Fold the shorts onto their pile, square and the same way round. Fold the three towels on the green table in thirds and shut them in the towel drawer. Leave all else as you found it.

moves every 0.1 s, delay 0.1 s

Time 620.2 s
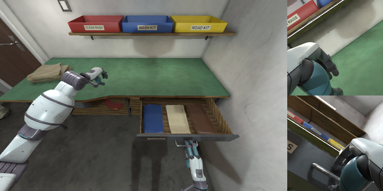C548 R568673289500538593500407538043t521527653i530590654m506590654e598619136 L423619393507591542484542411032t522468653i530416655m506416654e364618250 E500549

hold
hold
Rt500503500m500499500
Rt500506500i500497500m500496500
hold
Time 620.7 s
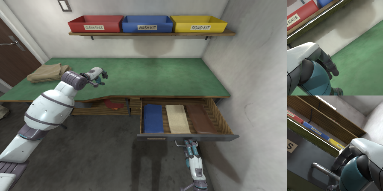C548 R568673289500538593500407538042t521527653i530590654m506590654e598620136 L423619393508591542484542411032t522468653i530416655m506416654e364618250 E500549

Rt500504500i500497500m500496500
Rt500504500i500497500m500496500
Ri500497500m500496500
Rt500503500i500497500m500496500
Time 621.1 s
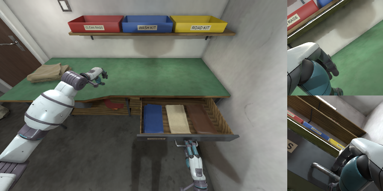C548 R568673289500538593500407538032t521533653i530586654m506585654e598620136 L423619393508591542484542411032t522468653i530416655m506416654e364618250 E500549

Rt500503500i500497500m500496500
Rt500503500i500497500m500496500
Rt500504500i500497500m500496500
Rt500504500i500497500m500496500
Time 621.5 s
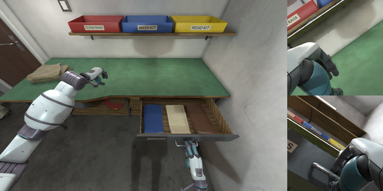C548 R568673289500538593500407538024t522537653i530582654m506580654e598620136 L423619393508591542484542411032t522468653i530416655m506416654e364618250 E500549

Rt500504500i500497500m500496500
Rt500504500i500497500m500496500
Rt500504500i500497500m500496500
Rt500504500i500497500m500496500
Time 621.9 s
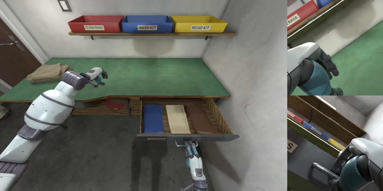C548 R568673289500538593500407538015t522541653i529579654m506575654e598620136 L423619393508591542484542411032t522468653i530416655m506416654e364618250 E500549

Rt500504500i500497500m500496500
Rt500499500i500497500m500496500
Ri500497501m499500500
Ri500496501m500501500
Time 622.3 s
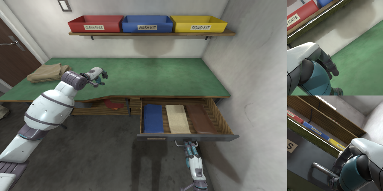C548 R568673289500538593500407538009t522544654i529575654m506571655e598620136 L423619393508591542484542411032t522468653i530416655m506416654e364618250 E500549

Ri500496500
Ri500493500
Ri500493500
Rt500501500i500499500m500499500
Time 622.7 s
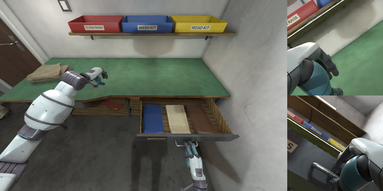C548 R568673289500538593500407538009t522542653i529571655m506572655e598620136 L423619393508591542484542411032t522468653i530416655m506416654e364618250 E500549

R500500501t501513496i500492496m500495498
R500500506t502525491i500485492m500492496
R500500512t504533486i499479490m501490495
R500499518
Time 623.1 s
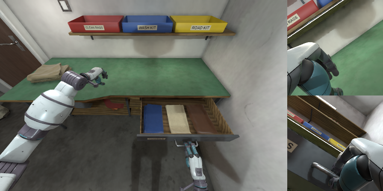C548 R568674290500538592500408538001t522546652i530567654m506568653e598620137 L423619392507591542484542411032t522468653i530416655m506416654e364618250 E500549

R500497524
R500496526t505526488
R500496528t505527488m500498499
R500497528
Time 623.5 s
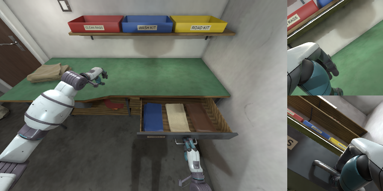C548 R568674299500538593500407538000t520550651i527563652m507562650e597626143 L423619393507591542484542411032t522468653i530416655m506416654e364618250 E500549

R500497527
R500497526
R500497526
R500497527
